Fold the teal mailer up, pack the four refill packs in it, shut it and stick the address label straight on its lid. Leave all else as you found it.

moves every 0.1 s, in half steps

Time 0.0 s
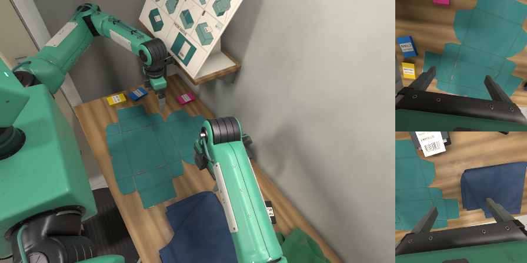C554 R524643315500600501550501413110e541603224 L476652396499600500550500413110e406610457

R499498499 L499498499
hold
B500499500
B499498501
B498498501
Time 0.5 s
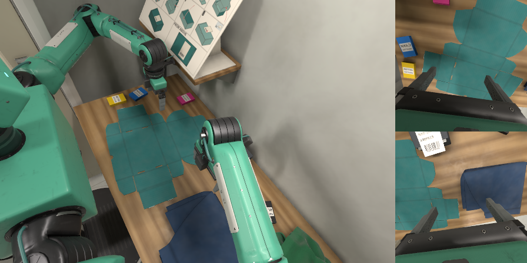C554 R524644314500600501550501414110e542603224 L476652395499600500550500413110e406610456

B498497502
B498496502
B497495502
B496495502
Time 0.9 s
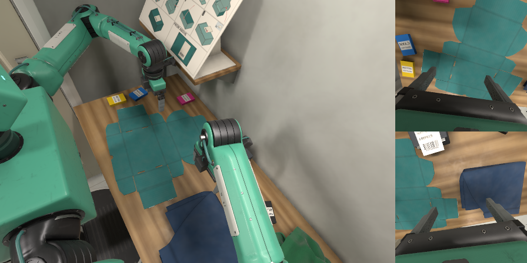C554 R524643313500600501551501414110e542603222 L476652394499600500551500414110e405610454

B496494503
B496493504
B496493504
B495492503
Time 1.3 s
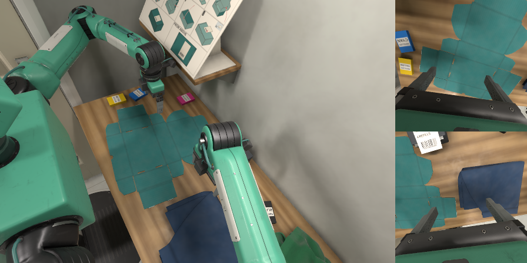C554 R524643311500600501552501414110e543603221 L474652391499600500551500414110e404610451

B495492503
B495492504
B495492505
B494491505
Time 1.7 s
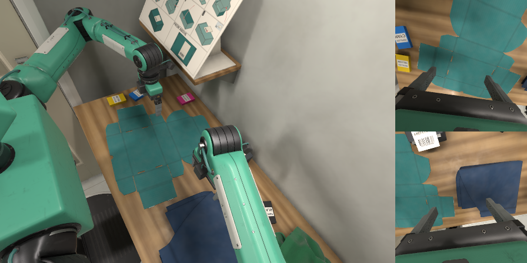C554 R523643308500600501553501415110e543603218 L473652388499600500553500415110e402610447

B494491504
B495491504
B495491504
B494491504
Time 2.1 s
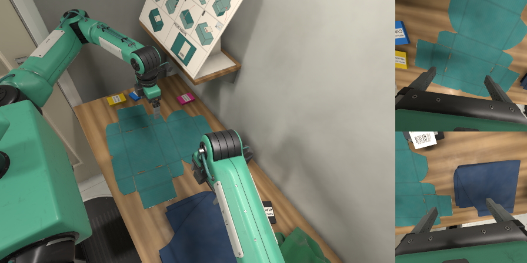C554 R523643305500600501554501416110e544603215 L472652384499600500554500416110e400610442

B494491504
B495491504
B495492504
B495492504
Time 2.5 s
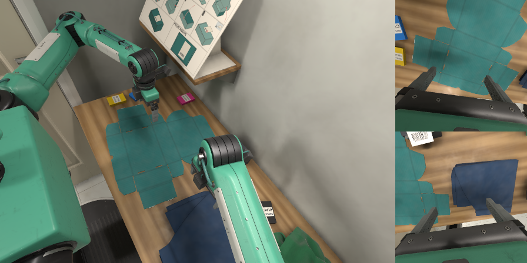C554 R523643302500600501555501416110e545603212 L471652380499600500555500416110e398610437

B496493504
B496493504
B496494503
B496494502
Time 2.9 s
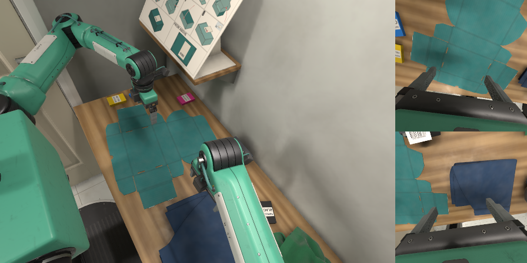C554 R523643300500600501556501417110e546603211 L470652377499600500556500417110e396610434

B497495502
B498496502
B498496502
hold
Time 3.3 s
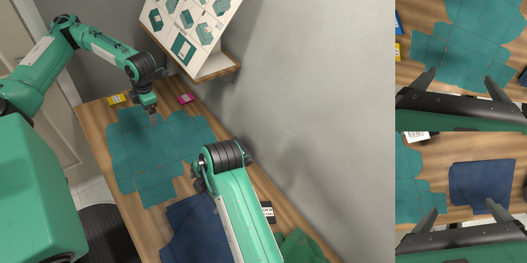C554 R523643298500600501556501417110e547603209 L469652376499600500556500417110e395610431

B498498501
hold
hold
hold
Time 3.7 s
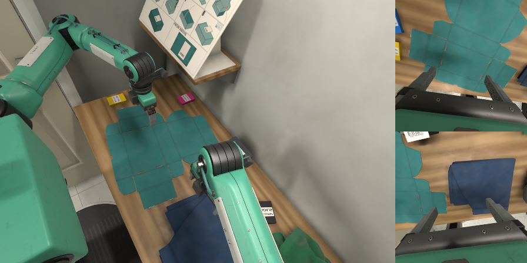C554 R523643298500600501556501417110e547603209 L469652375499600500556500417110e395610431

hold
hold
hold
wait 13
E508496
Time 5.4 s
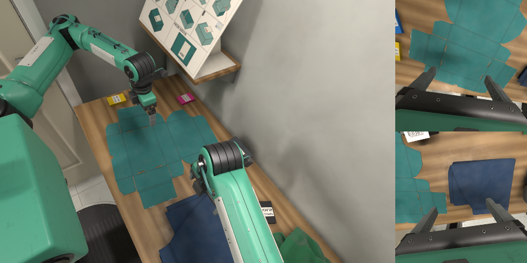C554 R523643298500600501556501417110e546603209 L469652375499600500556500417110e395610431

E530485
E562468
E595452
E619439
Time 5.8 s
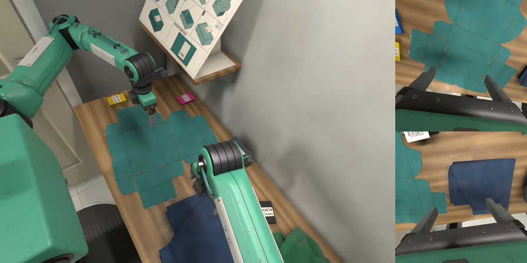C554 R523643298500600501556501417110e546603209 L469652375499600500556500417110e395610431

E630434
E626436
E607445
E576461
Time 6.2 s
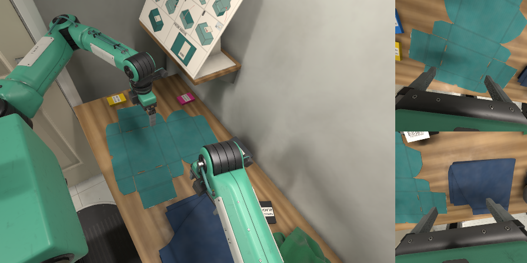C554 R523643298500600501556501417110e546603209 L469652375499600500556500417110e395610431

hold
hold
hold
hold
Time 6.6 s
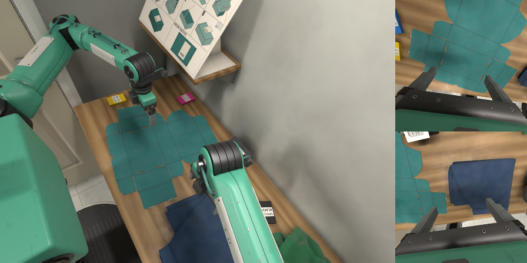C554 R523643298500600501556501417110e546603209 L469652375499600500556500417110e395610431

hold
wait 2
B499496500
B497485502
B495470504
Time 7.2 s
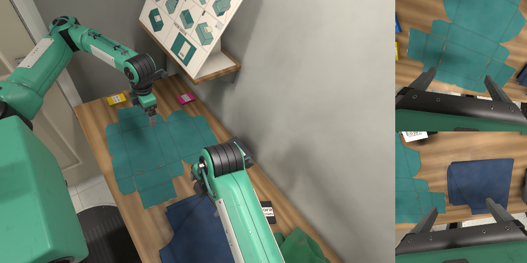C554 R524643295500600500557500418110e548603206 L470653373500600499557500418110e395610428

B493459505
B492457505
B494465504
B497481503
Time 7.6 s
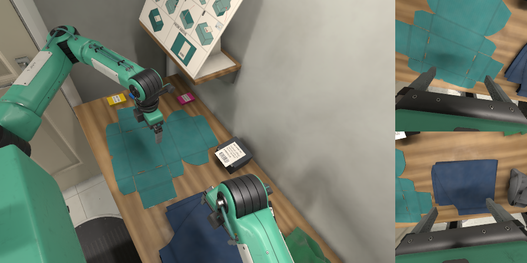C554 R532644279499600501558502418110e556603192 L477652355499600501557501418110e401610412

B495493505
B485492513
B473483523
B467478527
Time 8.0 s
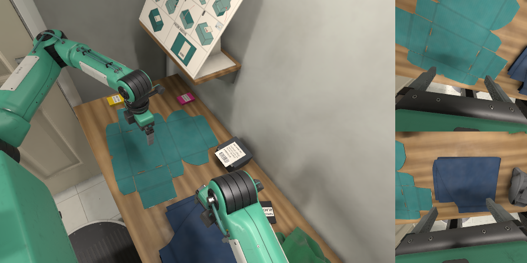C554 R525643279500600500562500421110e556603191 L466653352499600499562500421110e391610404

B470480524
B482488515
hold
hold
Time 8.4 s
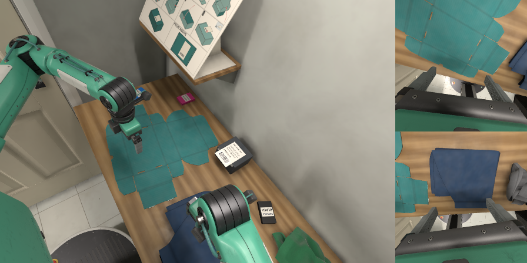C554 R522644274500600501565501424110e555603188 L461652345499600500564500424110e381611393

hold
hold
hold
hold
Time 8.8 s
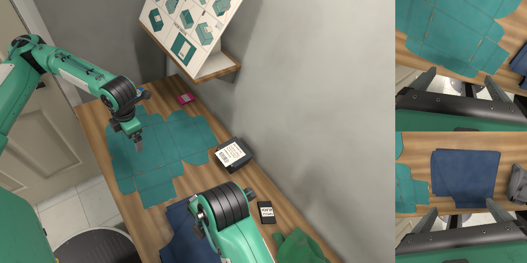C554 R522643274500600501565501424110e555603188 L460652346500600500565500424110e381610394

hold
hold
hold
hold
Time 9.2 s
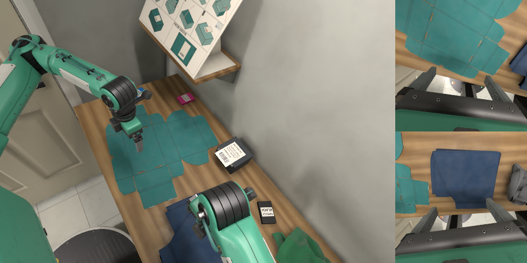C554 R522643275500600501565501424110e555603188 L461652346499600500565500424110e381610393

R499496497 L499496497
R499490497e501494503 L498490499e502494501
R498482499e501484503 L498482499e503484499
R498474499e499476502 L499474497e502474501
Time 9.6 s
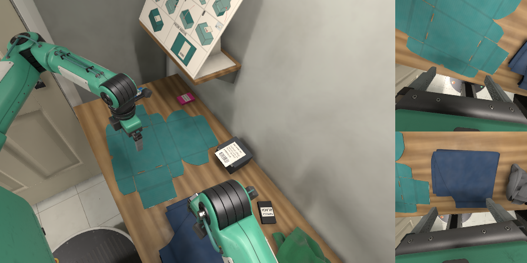C554 R522641275500600501565501424110e555601188 L461650346499600500565500424110e381609393

R498466499e499470502 L499466497e502468501
R499458497e501464503 L498458499e502464501
R499452497e501458503 L498452499e502460501
R498448499e499454502 L499448497e504454501
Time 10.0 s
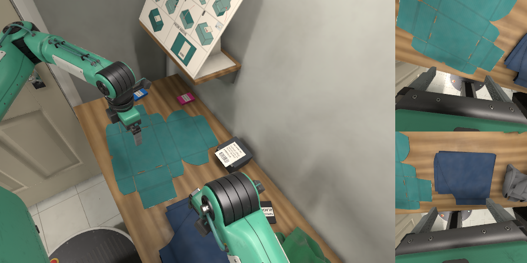C554 R522631275500600501565501424110e555592188 L461640346500600500565500424110e381600393

R498454499e501458503 L499454497e503458499
R499456497e501462503 L498456499e502460501
R499458497e501460503 L498456499e502460501
R498454499e499456502 L499454497e502458501
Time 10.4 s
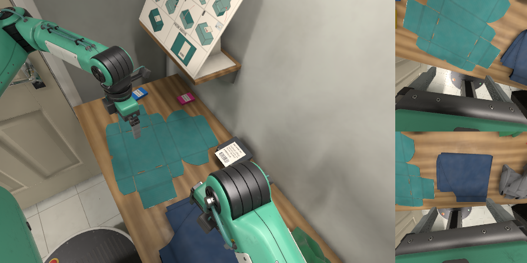C554 R522621275500600501565501424110e555583189 L461630346499600500565500424110e381590393

R498460499e499462502 L499462497e502464501
R499464497e501468503 L498464499e502466501
R499460497e501464503 L498460499e502462501
R498458499e501460503 L499458497e502460501
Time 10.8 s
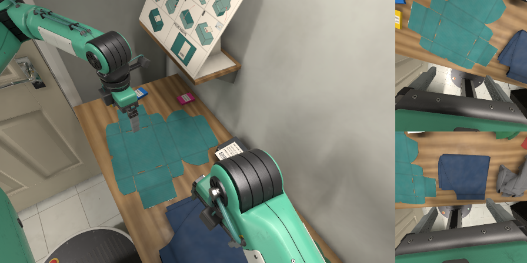C554 R522613275500600501565501424110e555574188 L461622346499600500565500424110e381582393

R496458499e501460503 L497458497e502460501
R497456497e501458503 L498454499e502458501
R499454497e499456502 L498454499e502458501
R499458497e499460502 L499458497e502460501
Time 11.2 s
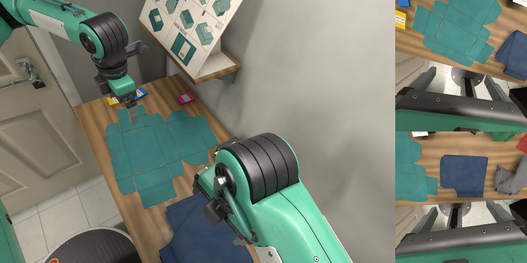C554 R522603275500600501565501424110e555564188 L461612346499600500565500424110e381572393

R498462499e501464503 L499462497e502464501
R498460499e501462503 L499458497e502462501
R498456499e501460503 L498456499e502460501
R499452497e501458503 L498454499e502458501
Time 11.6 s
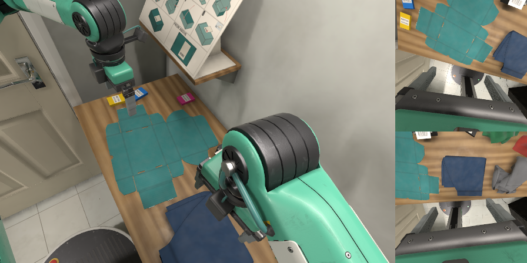C554 R522594275500600501565501424110e555555189 L461603346499600500564500424110e381563393

R499456497e501458503 L497456497e502458501
R499456497e501458503 L497456497e502456501
R498454499e501456503 L498454499e503456499
R498454499e501456503 L498454499e503458499
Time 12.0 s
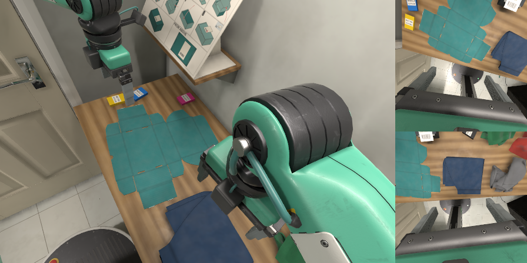C554 R522584275500600501565501424110e555546188 L461593346499600500565500424110e381553393

R497456497e501458503 L499456497e502460501
R497458497e501460503 L499458497e502458501
R498462499e501460503 L499462497e502460501
R498470499e501466503 L499470497e502468501
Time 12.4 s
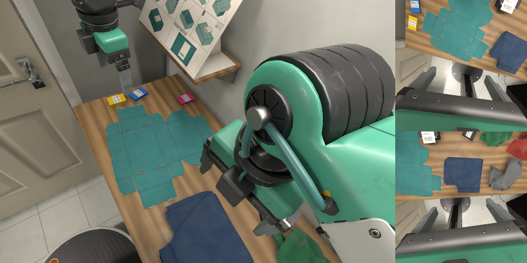C554 R522576275500600501565501424110e555536188 L461585346499600500564500424110e381544393

R499480497e501478503 L498480499e503482499
R499488497 L498488499e502492501
Le504498499
hold
hold
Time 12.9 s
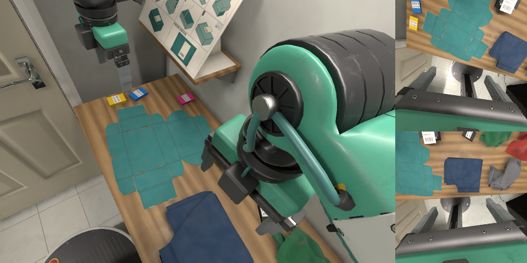C554 R522574275500600501565501424110e555533188 L461583346499600500565500424110e381541393

hold
L504534514499522496500
L511572529500546494500
L513588536500554494500
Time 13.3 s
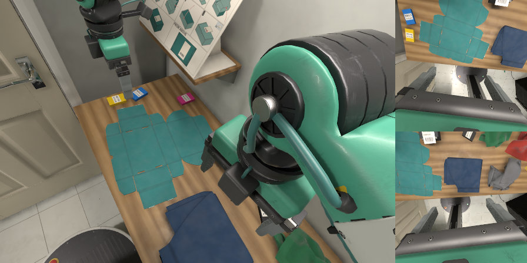C554 R522574274500600501565501424110e555533188 L463593350502600499546498411110e379546394

L515588539498554493500e480542502
L515586537498554493500
L514582534500554494500
L512584533501552492500
